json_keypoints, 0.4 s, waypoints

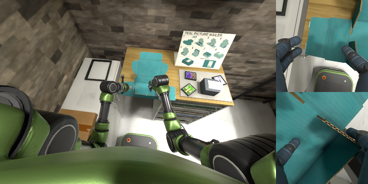R 496 -82 30, -10 -19 -98, -70 -69 21, 87, tips 0 -51 145, 12 53 147, -12 52 147. L 490 169 102, 53 13 -84, 7 -99 -11, 76, tips 0 47 146, 12 -47 147, -12 -46 147. Base. Camera 92 9 815, 46 6 -89, 13 -99 0
{"right": {"points": [508.0, -59.0, 147.2, 532.9, -45.7, 19.0, 458.5, -119.0, 41.4], "thumb": [0.0, -51.4, 145.4], "index": [11.5, 53.0, 146.8], "middle": [-11.5, 52.2, 146.6]}, "left": {"points": [426.9, 153.0, 202.4, 493.9, 120.9, 96.5, 486.7, 216.4, 106.9], "thumb": [0.0, 46.6, 145.8], "index": [11.5, -47.4, 146.7], "middle": [-11.5, -46.3, 146.8]}, "base": [0.0, 0.0, 0.000]}

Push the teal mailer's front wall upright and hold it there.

{"right": {"points": [509.3, -58.5, 138.2, 535.0, -45.1, 8.5, 455.1, -122.3, 35.0], "thumb": [0.0, -60.9, 145.4], "index": [11.5, 51.9, 147.2], "middle": [-11.5, 48.5, 147.2]}, "left": {"points": [359.4, 193.5, 128.6, 447.4, 184.7, 33.3, 425.2, 279.6, 56.7], "thumb": [0.0, 49.4, 145.9], "index": [11.5, -48.2, 146.7], "middle": [-11.5, -48.3, 146.8]}}
